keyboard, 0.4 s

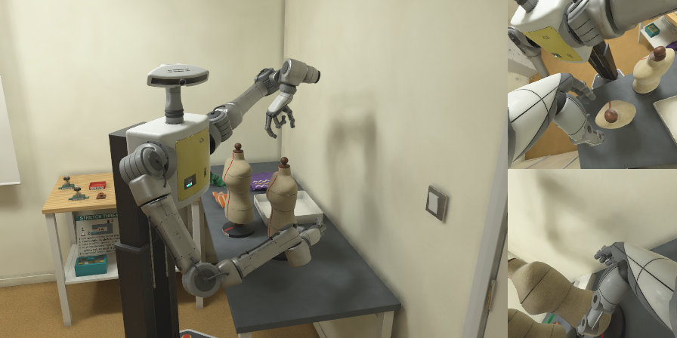R 183 771 1527, -34 7 94, 94 1 34, 104, tips 7 -22 127, 25 124 128, 7 125 128, -11 125 124. L 114 438 1675, 31 94 15, 85 -35 40, 69, tips 12 -8 133, 25 -93 135, 7 -93 135, -11 -43 71. Base. Camera 985, 0 34 94, 100 0 0

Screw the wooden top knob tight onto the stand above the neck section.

esc
